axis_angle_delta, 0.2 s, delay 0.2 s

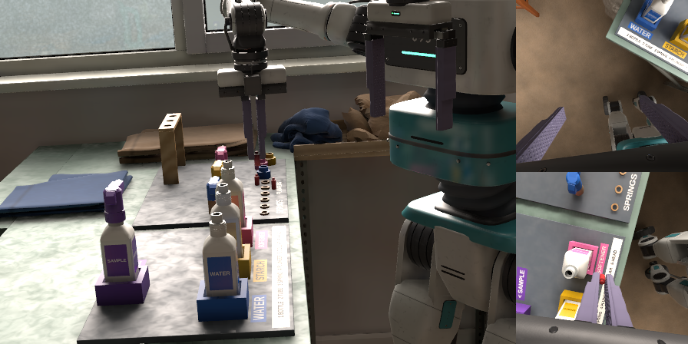R 345 -256 193, 0 0 -100, -85 52 0, 10. L 361 187 333, 0 0 -100, 0 -100 0, 128. Base. Camera 1236 1092 610, -53 -80 -27, -82 57 -6

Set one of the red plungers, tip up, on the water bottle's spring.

right position: 6.3 7.8 2.2; rotation: 0.50 -0.20 -0.84 1.0; gripper: 0.7
left position: 0.0 0.0 0.0; rotation: -0.88 0.47 -0.02 0.1
base: 0.0 0.0 0.0
